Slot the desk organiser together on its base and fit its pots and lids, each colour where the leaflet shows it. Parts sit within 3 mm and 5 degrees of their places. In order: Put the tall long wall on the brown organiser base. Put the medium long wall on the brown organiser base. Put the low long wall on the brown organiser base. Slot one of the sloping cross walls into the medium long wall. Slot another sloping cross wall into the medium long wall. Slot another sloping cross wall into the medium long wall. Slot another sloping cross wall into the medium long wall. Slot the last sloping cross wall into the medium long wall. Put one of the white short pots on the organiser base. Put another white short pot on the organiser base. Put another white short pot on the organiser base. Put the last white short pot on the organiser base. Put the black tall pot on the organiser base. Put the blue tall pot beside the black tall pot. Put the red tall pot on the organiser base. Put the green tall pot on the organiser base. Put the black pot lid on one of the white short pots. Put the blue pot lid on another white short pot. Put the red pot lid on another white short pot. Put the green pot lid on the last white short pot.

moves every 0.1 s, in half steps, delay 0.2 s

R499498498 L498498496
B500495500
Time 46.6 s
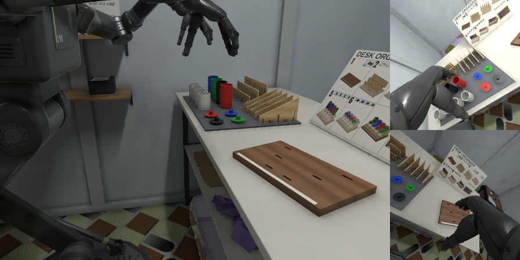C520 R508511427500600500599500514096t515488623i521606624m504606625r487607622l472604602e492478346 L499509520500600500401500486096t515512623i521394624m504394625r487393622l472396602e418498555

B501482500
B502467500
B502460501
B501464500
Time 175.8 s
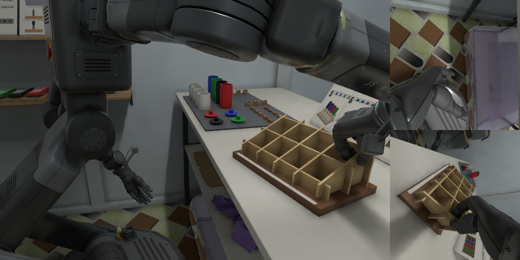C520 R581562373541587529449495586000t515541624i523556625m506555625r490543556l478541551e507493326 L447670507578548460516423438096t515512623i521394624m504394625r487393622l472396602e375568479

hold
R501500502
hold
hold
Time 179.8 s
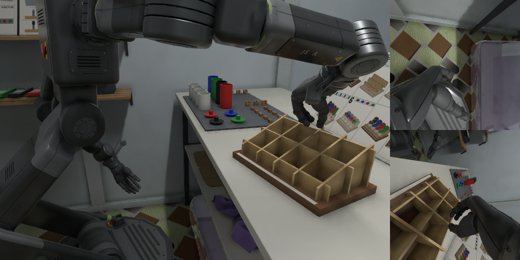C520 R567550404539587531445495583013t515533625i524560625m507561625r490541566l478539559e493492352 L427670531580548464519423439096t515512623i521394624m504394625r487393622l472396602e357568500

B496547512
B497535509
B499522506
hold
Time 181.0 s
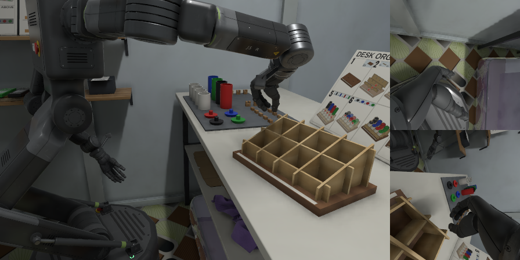C520 R552550435537587533441495580013t515533625i524560625m507561625r490541566l478539559e481492379 L405670555581548468522423440096t515512623i521394624m504394625r487393622l472396602e337568520

R477502561501520513500t500492500i500509500m500509500
R466502585500528515500t500487500i500514500m500514500
R462502591501532517500t500483500i500517500m500517500
R460502597502534519500t500482500i500518500m500517500
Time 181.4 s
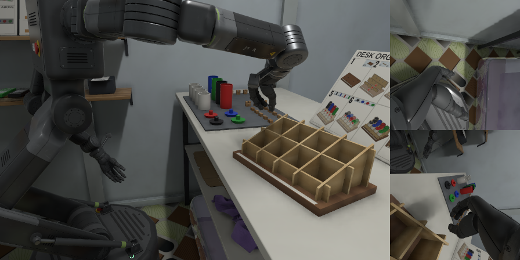C520 R550551440536588531447493584019t515530625i524564625m507564625r490541566l478539559e480492379 L406670555581548468522423440096t515512623i521394624m504394625r487393622l472396602e337568520

R461504599503534521500t500485499i500514500m500514500
R464504600502534519500
R463504598502534519500
R463504598502534519500
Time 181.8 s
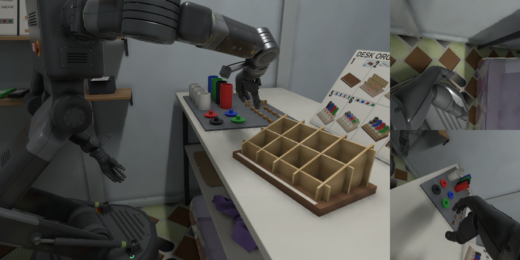C520 R542552459530592523469487594060t515510625i524585625m507585625r490541566l478539559e480492379 L405670555581548468522423440096t515512623i521394624m504394625r487393622l472396602e337568520

R460504597503534521500
R461502599503534521500
R463502598503534521500
R463504598502534519500e546508549
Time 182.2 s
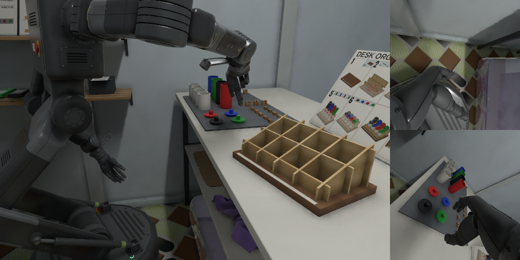C520 R534553478523596518494483598067t515505624i524588625m507588625r490541566l478539559e486494384 L405670555581548468522423440096t515512623i521394624m504394625r487393622l472396602e337568520

R462506596502536519500
R464504595502536519500
R464504595502534519500
R465504597502534519500
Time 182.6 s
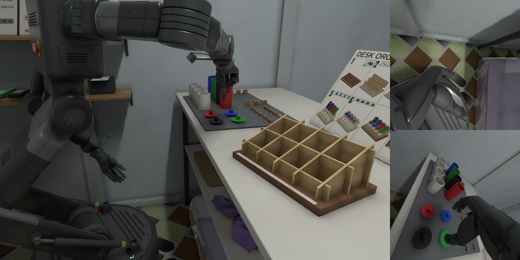C520 R526555498513598515520483597068t515505624i524588625m507588625r490541566l478539559e495496394 L405670555581548468522423440096t515512623i521394624m504394625r487393622l472396602e337568519

R464504595502536519500
R464506595502536519500
R463504593502534519500
R466504585502530519500e523522595
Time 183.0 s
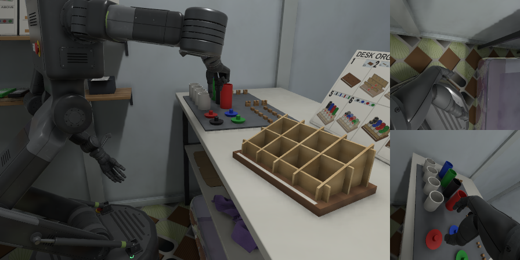C520 R518556517503599514545486589068t515505624i524588625m507588625r490541566l478539559e505501411 L405670555581548468522423440096t515512623i521394624m504394625r487393622l472396602e337568519

R473504571502526514500e515516583
R485502544501516508500
hold
hold
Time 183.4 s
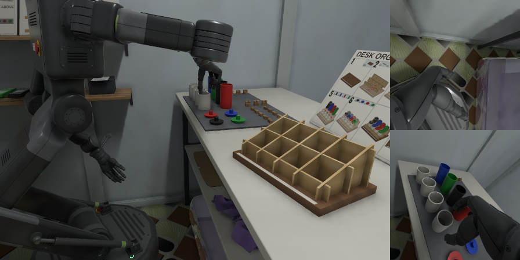C520 R510557534493599515564492577068t515505624i524588625m507588625r490541566l478539559e510506429 L405670555581548468522423440096t515512623i521394624m504394625r487393622l472396602e337568519

R499498498
hold
R499504503
R498510505
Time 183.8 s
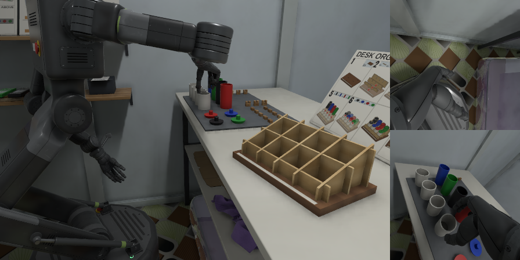C520 R510557536492598516566493575068t515505624i524588625m507588625r490541566l478539559e510507432 L405670555581548468522423440096t515512623i521394624m504394625r487393622l472396602e337568519

R496518506
R497524503
R499524503t500507500i500495500m500495500
R500516500
